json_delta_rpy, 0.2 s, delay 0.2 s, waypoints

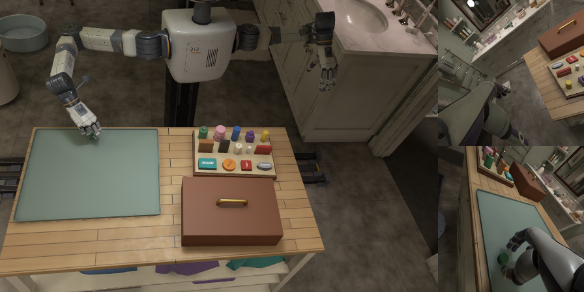R 273 -504 45, 0 0 -100, 82 57 0, 38, tips 15 20 124, 24 73 125, 6 73 126, -10 40 66, -22 39 60. L 400 391 299, 0 0 -100, -100 0 0, 96, tips 15 12 123, 21 -106 124, 4 -106 125, -13 -107 122, -28 -104 102. Base. Camera 1244 -475 1153, -55 32 -77, 33 93 15

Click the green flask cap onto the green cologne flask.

{"right": {"position": {"x": 0.5, "y": 1.3, "z": -19.1}, "rotation": {"roll": 0.1, "pitch": 0.1, "yaw": 0.2}, "grip": 0.33, "thumb": {"thumb_x": 0.0, "thumb_y": 5.0, "thumb_z": 0.0}, "index": {"index_x": 0.0, "index_y": -6.0, "index_z": 0.0}, "middle": {"middle_x": 0.0, "middle_y": -7.0, "middle_z": -1.0}, "ring": {"ring_x": 0.0, "ring_y": 0.0, "ring_z": 0.1}, "little": {"little_x": 0.2, "little_y": 0.0, "little_z": 0.1}}, "left": {"position": {"x": 0.2, "y": 0.0, "z": -0.3}}, "base": {"forward": 0.0, "left": -0.2, "turn_left": 0.0}}
